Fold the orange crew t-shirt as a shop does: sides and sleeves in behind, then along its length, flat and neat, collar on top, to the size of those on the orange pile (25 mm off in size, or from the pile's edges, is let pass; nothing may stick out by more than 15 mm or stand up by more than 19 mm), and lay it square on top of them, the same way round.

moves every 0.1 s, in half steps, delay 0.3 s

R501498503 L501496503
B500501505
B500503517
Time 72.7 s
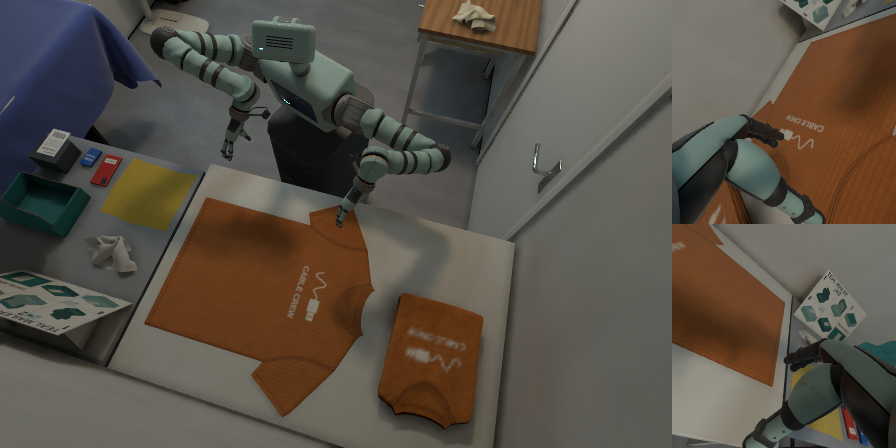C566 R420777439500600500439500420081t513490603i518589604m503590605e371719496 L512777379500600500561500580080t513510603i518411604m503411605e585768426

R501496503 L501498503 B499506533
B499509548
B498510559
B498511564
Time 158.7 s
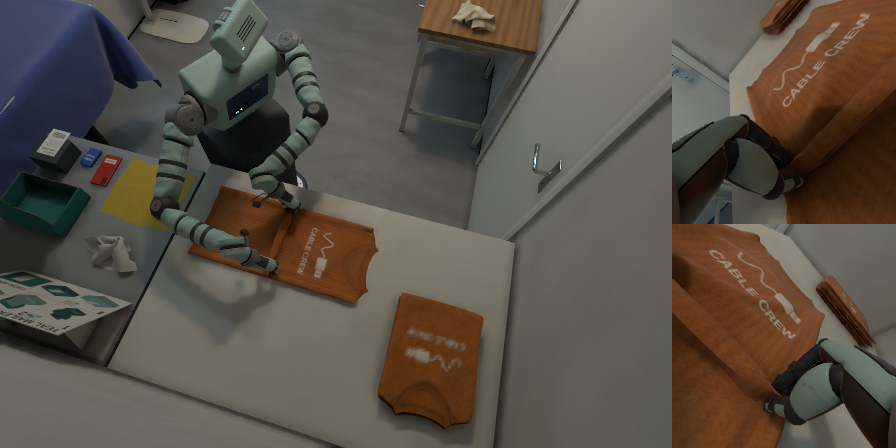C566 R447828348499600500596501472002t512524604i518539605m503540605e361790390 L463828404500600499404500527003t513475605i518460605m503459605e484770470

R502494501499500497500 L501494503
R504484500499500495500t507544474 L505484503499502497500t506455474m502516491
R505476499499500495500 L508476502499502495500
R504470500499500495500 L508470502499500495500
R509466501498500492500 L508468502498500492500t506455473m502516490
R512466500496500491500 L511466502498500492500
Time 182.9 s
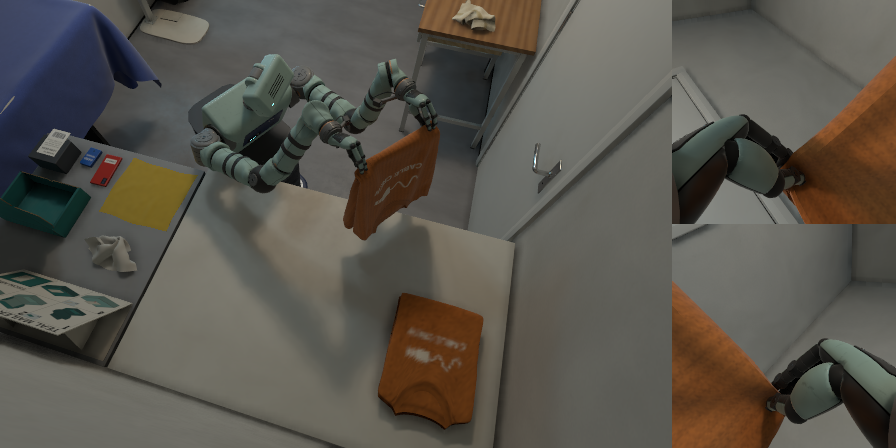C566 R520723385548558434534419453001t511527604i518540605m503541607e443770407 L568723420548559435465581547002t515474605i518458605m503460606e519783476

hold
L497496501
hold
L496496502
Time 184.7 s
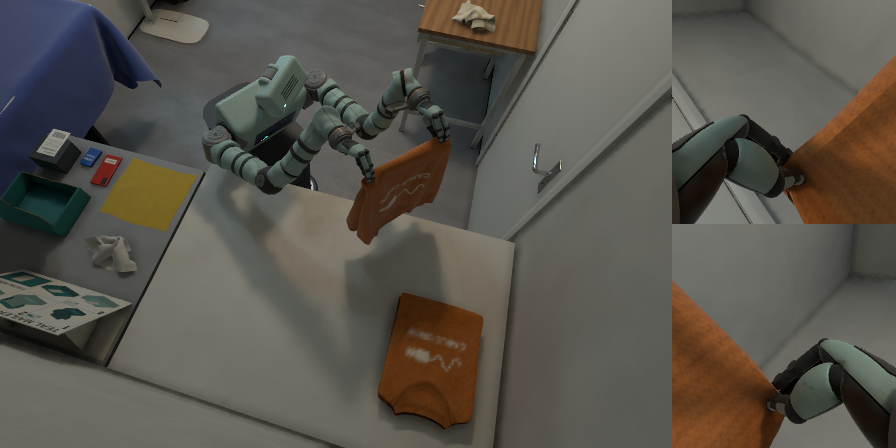C566 R525723377542558431530419450001t511527604i518540605m503541607e450770405 L576723408543559431469581550002t515474605i518458606m503460606e530783469

B535545462
B537548459
B539550457
B541551456
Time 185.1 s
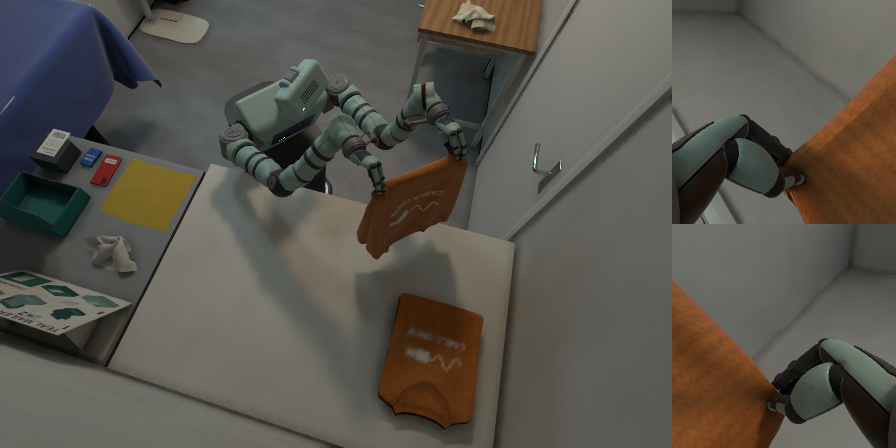C566 R532723367535558427525419448001t510527604i518540605m503542607e459770403 L585723393535559427474581553002t515474605i518458606m503460606e545783458

B543553454
B544555452
B545555452
B545556451
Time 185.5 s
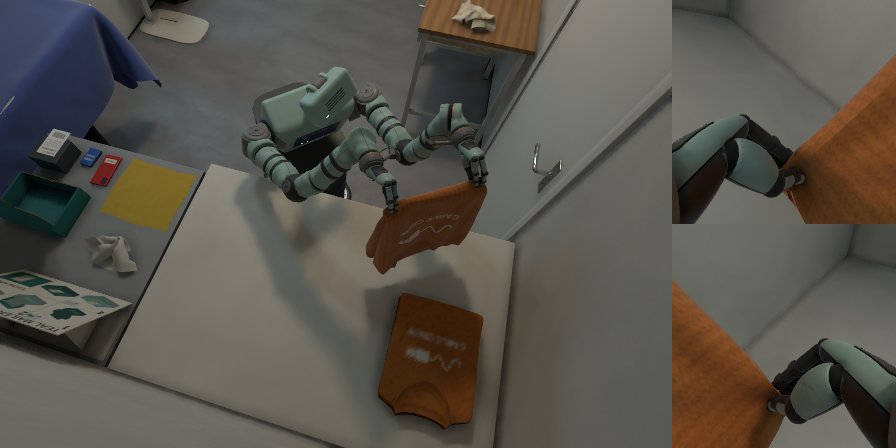C566 R539723353525558422518419445001t510527604i518540605m503542607e471770398 L596723371525559423482581556002t516474605i518458606m503460606e564783442

B545556451
B545556451
B545556452
B544555453
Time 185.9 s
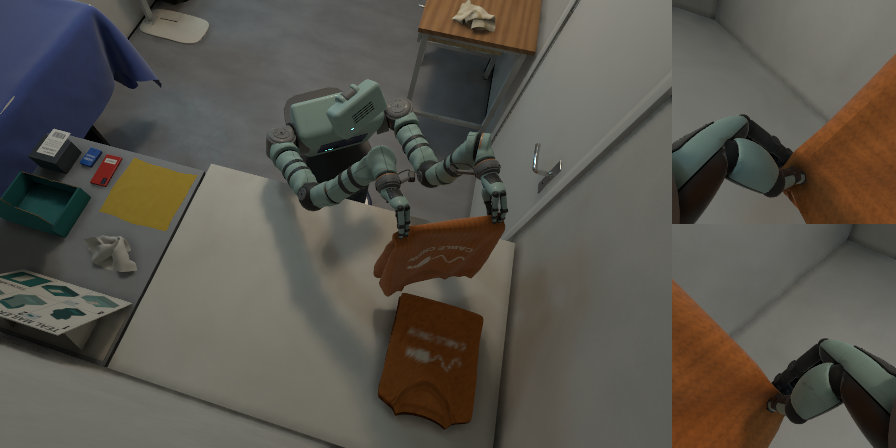C566 R544723336513558420509419443001t510527604i518540605m503542607e484770391 L603723345513559420490581558002t516474605i518458606m503460606e582783420

B543553454
B541552455
B540550457
B538547459
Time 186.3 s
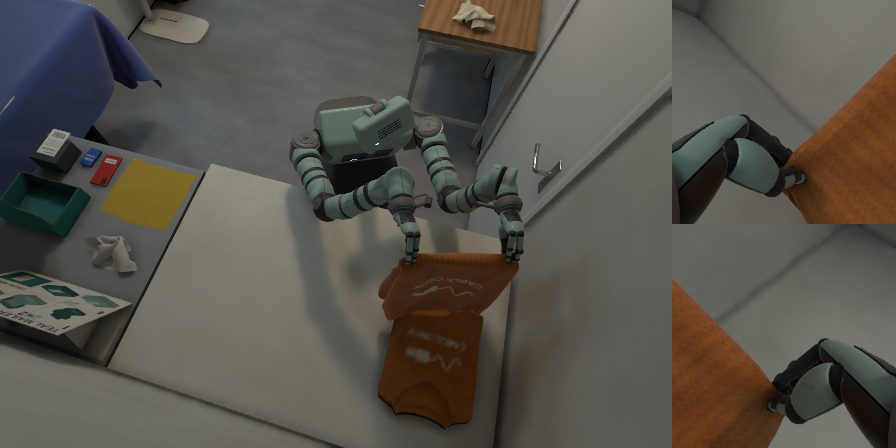C566 R547723319501558419501419442001t509527604i518540605m503542607e495770382 L607723319501559419499581559001t516474605i518458606m503461606e597783396

B535545461
B533542463
B531539466
B527535470
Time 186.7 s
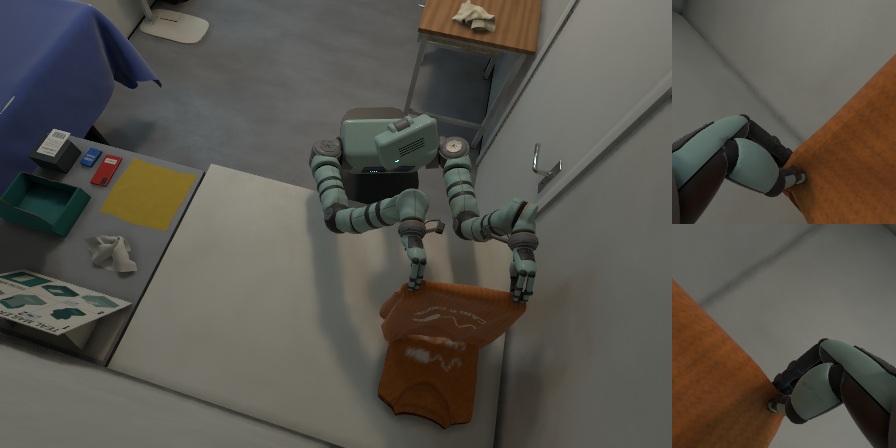C566 R547723303490558419493419442001t509527604i518540605m503542607e504770372 L606723296490559420507581558001t517473605i518458606m503461606e607783373

B524531473
B521528477
B518524480
B515519484
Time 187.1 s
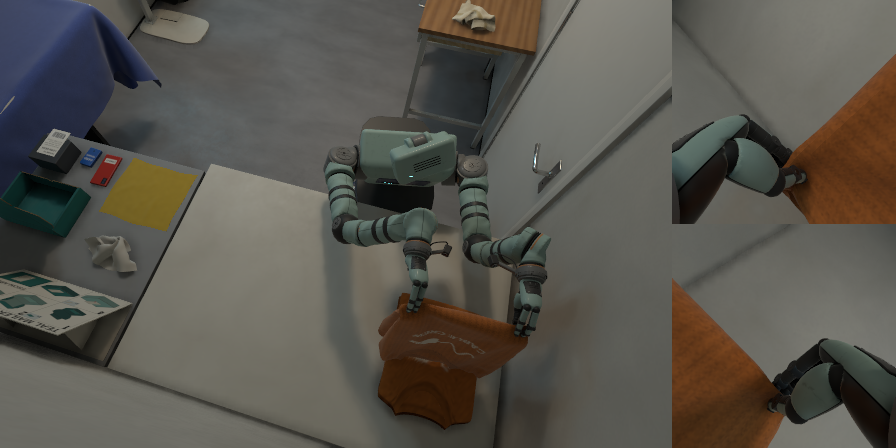C566 R546723291482558421487419443001t509527604i518539605m503542607e510770364 L604723278482559421513581558001t517473605i518458605m503461606e613783354

B511514488
B507510491
B504505495
hold
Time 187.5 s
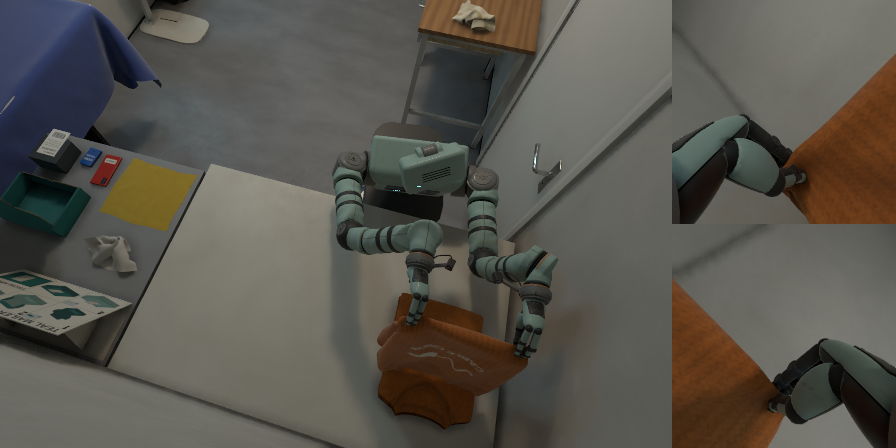C566 R545723284477558422484419444001t509527604i518539605m504542607e514770359 L602723268478559422516581557001t517473605i518458605m503461606e615783342

hold
hold
hold
hold
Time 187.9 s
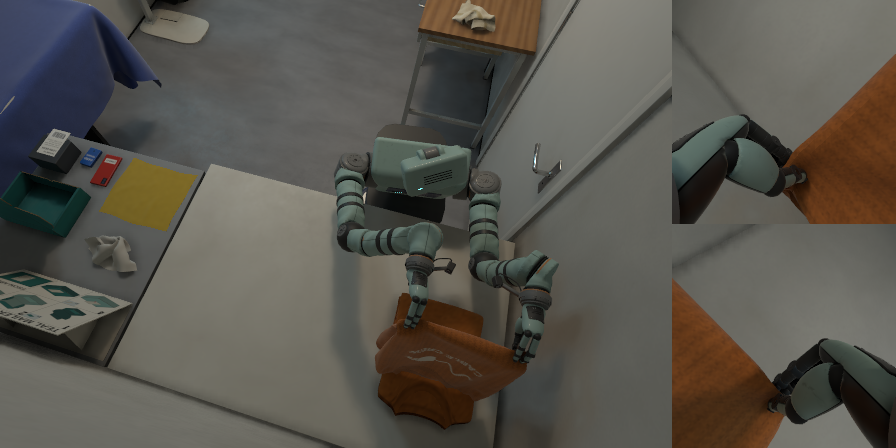C566 R544723283476558422483419444001t509527604i518539605m504542607e514770358 L601723266477559422517581556001t517473605i518458605m503461606e615783339

hold
hold
hold
hold
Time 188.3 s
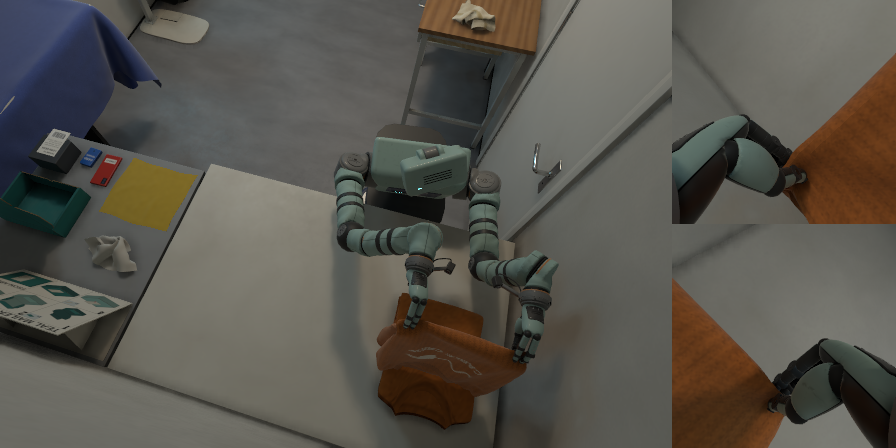C566 R544723283476558422483419444001t509527604i518539605m504542607e515770358 L601723266477559422517581556001t517473605i518458605m503461606e615783339

hold
hold
hold
hold
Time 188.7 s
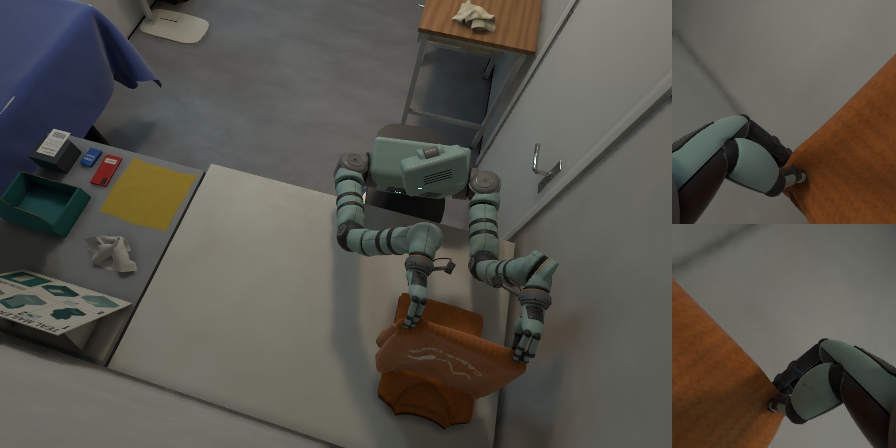C566 R544723283476558422483419444001t509527604i518539605m504542607e514770358 L601723266477559422517581556001t517473605i518458605m503461606e615783339

hold
hold
hold
hold
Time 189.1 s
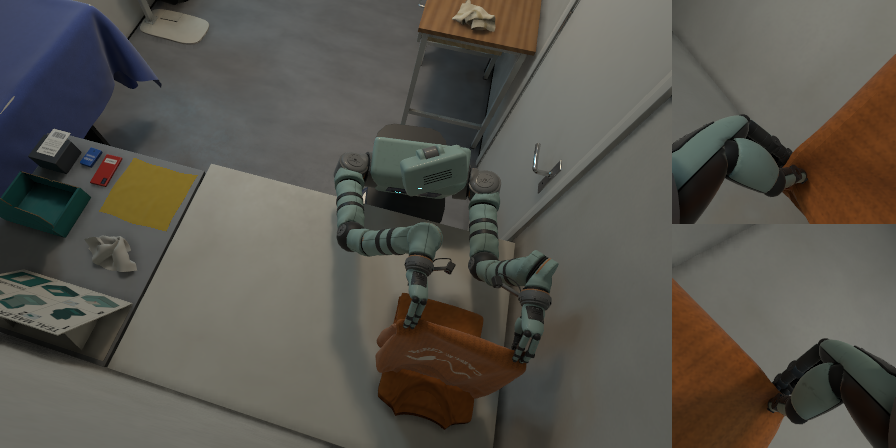C566 R544723283476558422483419444001t509527604i518539605m504542607e514770358 L601723266477559422517581556001t517473605i518458605m503461606e615783339

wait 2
B501500500
B504501500
L499498502 B507501500
B510502500
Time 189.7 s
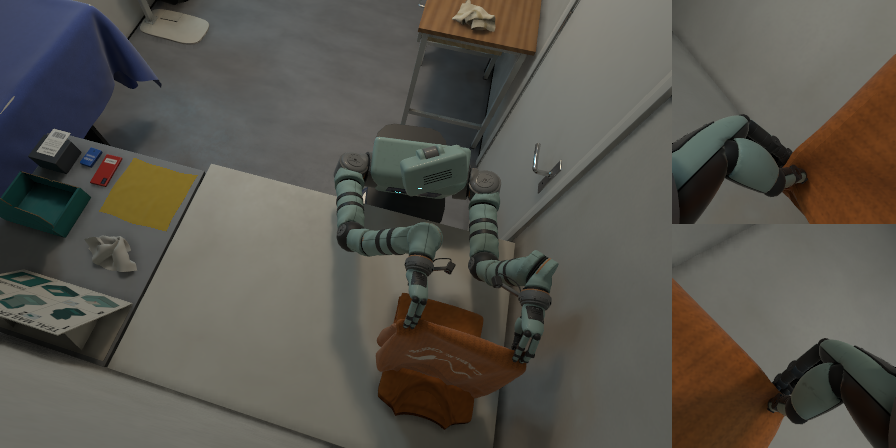C566 R544723283476558422483419444001t509527604i518539605m504542607e514770358 L601723266477559422517581556001t517473605i518458605m503461606e615783339

B512502501
B512502501
B511502500
B510502500
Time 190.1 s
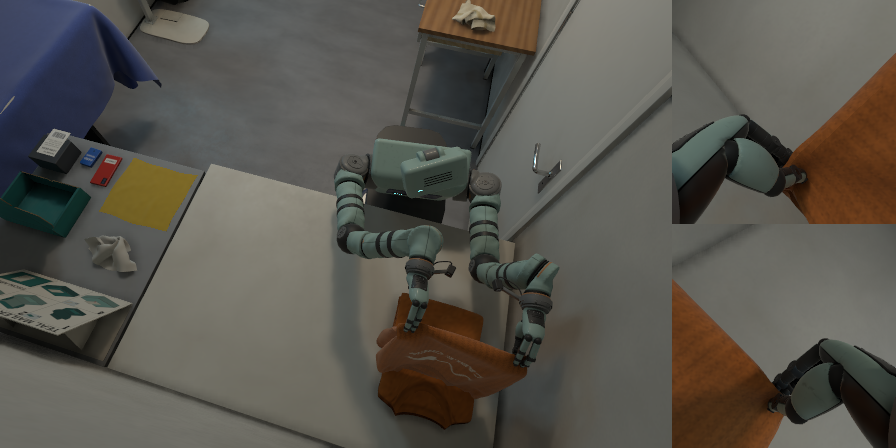C566 R544723281476558422483419444001t509527604i518539605m504542607e515770355 L601723263477559422517581556001t517473605i518458605m503461606e616783336

B507501500
hold
hold
hold
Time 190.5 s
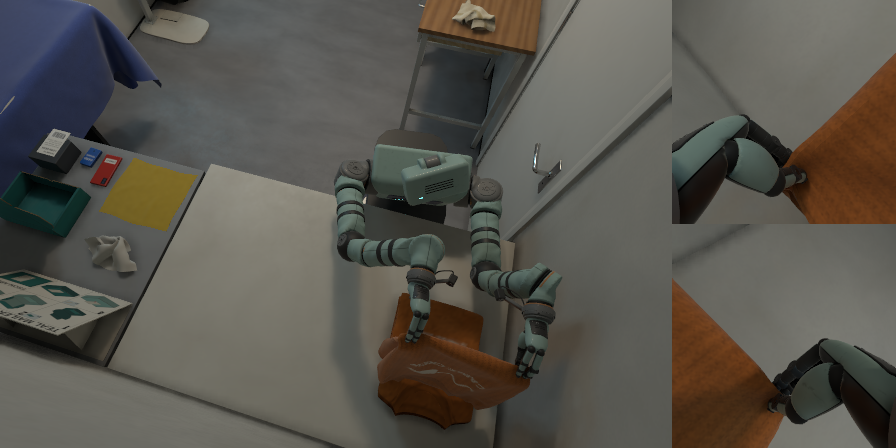C566 R544723275477558422483419444001t509527604i518539605m504542607e515770350 L601723258477559422517581556001t517473605i518458605m503461606e616783331

hold
hold
hold
hold
